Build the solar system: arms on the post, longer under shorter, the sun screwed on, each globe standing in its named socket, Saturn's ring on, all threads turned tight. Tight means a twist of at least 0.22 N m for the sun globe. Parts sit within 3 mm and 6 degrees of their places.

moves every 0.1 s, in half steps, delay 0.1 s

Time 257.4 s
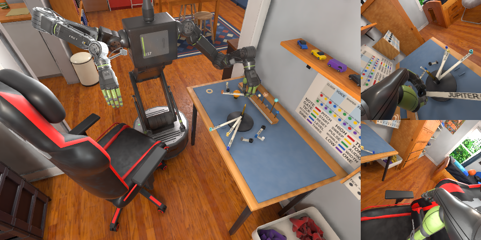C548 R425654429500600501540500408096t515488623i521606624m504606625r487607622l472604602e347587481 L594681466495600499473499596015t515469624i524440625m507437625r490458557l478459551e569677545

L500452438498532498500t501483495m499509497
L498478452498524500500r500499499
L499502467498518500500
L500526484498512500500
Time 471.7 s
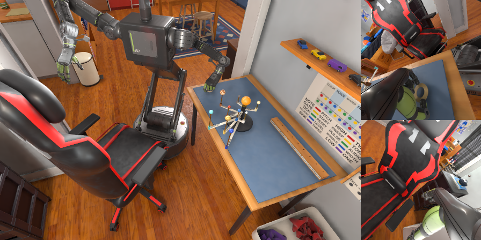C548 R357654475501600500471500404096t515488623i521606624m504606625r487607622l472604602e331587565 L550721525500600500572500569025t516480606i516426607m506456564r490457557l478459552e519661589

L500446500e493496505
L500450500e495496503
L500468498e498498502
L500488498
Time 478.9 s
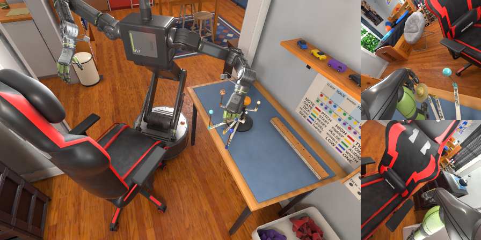C548 R357654475501600500471500404096t515488623i521606624m504606625r487607622l472604602e331586566 L560683420500600500551500586035t515487611i515419611m506456570r490459561l479461556e578651511

L498464500m500500503r500500502
L495448503m500500502r500500502l500500502
L494442507l500500501
L487444520r500500502
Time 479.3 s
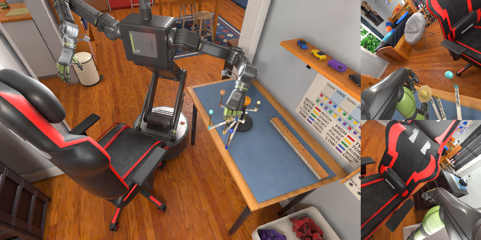C548 R357654475501600500471500404096t515488623i521606624m504606625r487607622l472604602e332587566 L560675420500600500551500586035t515487611i515419611m506456574r491461564l478461559e579649510

L475452537
L466460552r499499501
L461470563
L458478568e494524538
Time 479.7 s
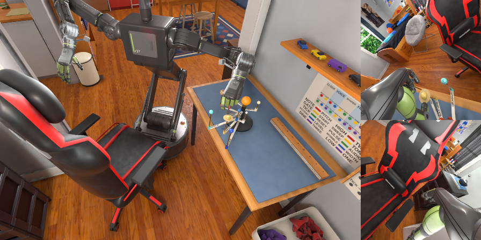C548 R357654475501600500471500404096t515488623i521606624m504606625r487607622l472604602e332587566 L554665429500600499551500586035t515487611i515419611m506456574r490460565l478461559e578653514

L455486572
L458492566
L465496556502500500500
L475498537
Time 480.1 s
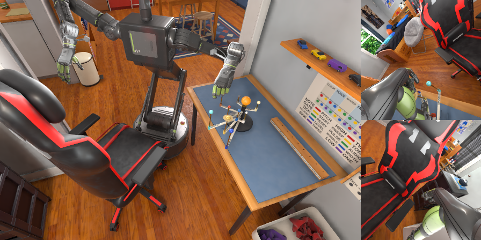C548 R357654475501600500471500404096t515488623i521606624m504606625r487607622l472604602e332587566 L546662445500600499551500586035t515487611i515419611m506456574r490460566l478461559e576658522

L488500516
hold
hold
hold
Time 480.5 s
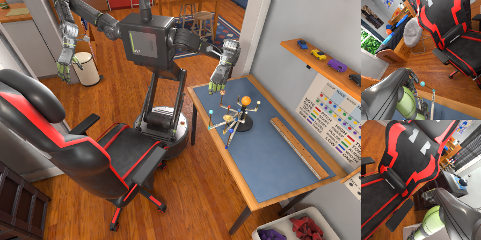C548 R357654475501600500471500404096t515488623i521606624m504606625r487607622l472604602e332587566 L544662448500600500551500586035t515487611i515419611m506456574r490460566l478461559e575659523

hold
hold
hold
hold
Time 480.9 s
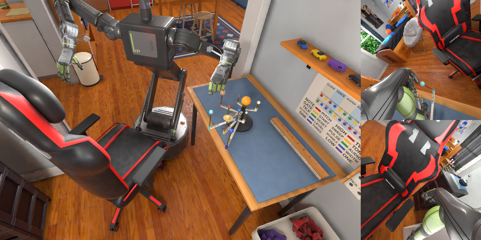C548 R357654475501600500471500404096t515488623i521606624m504606625r487607622l472604602e332587566 L544662448500600500551500586035t515487611i515419611m506456574r490460566l478461559e576659523

hold
hold
hold
hold
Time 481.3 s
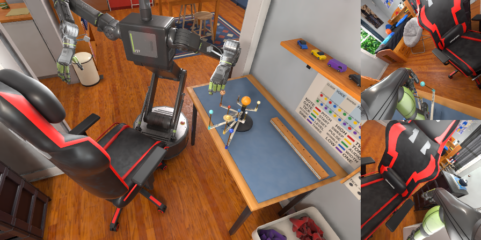C548 R357654475501600500471500404096t515488623i521606624m504606625r487607622l472604602e332587566 L544662448500600500551500586035t515487611i515419611m506456574r490460566l478461559e576659523

done
